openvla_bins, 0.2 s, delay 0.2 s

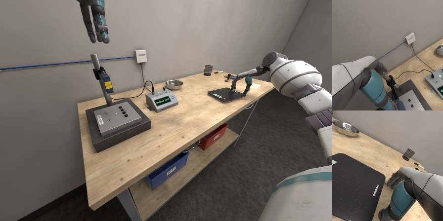R 559 -159 846, -4 84 54, -36 -51 78, 80, tips 21 8 153, 30 108 154, 6 108 154. L -223 -250 376, 0 83 55, 59 45 -67, 119, tips 21 14 152, 30 -130 154, 6 -130 154. Camera 359, 0 -83 -55

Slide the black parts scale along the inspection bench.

117 131 123 128 130 130 171 128 128 128 128 128 128 128 128 128 128 128 128 128 128 128 255 128 128 128 128 128 128 128 128 128
